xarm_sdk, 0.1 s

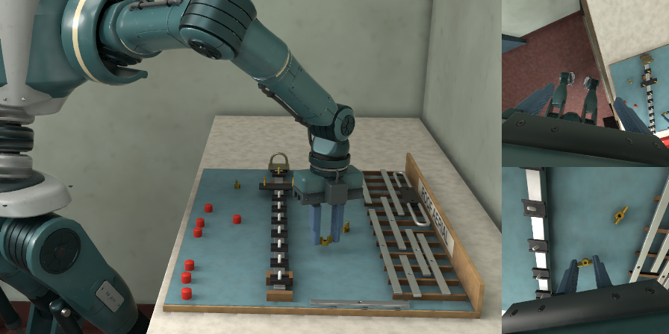R 177 -569 44, -1 1 -100, 79 -61 -1, 27. L 352 -10 336, 0 0 -100, 0 -100 0, 110. Base. Camera -775 -1076 564, 77 54 -34, 57 -82 0
right.set_servo_cartesian([177.0, -569.0, 44.0, -179.4, -0.2, 52.3])
right.set_gripper_position(208)
left.set_servo_cartesian([352.1, -9.9, 336.5, 180.0, 0.0, 0.0])
left.set_gripper_position(850)
base.move(0.0, 0.0, 0.0)

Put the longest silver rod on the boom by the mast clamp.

right.set_servo_cartesian([173.7, -571.1, 39.9, -179.7, -0.1, 38.4])
right.set_gripper_position(0)
left.set_servo_cartesian([352.1, -9.9, 336.6, 180.0, 0.0, 0.0])
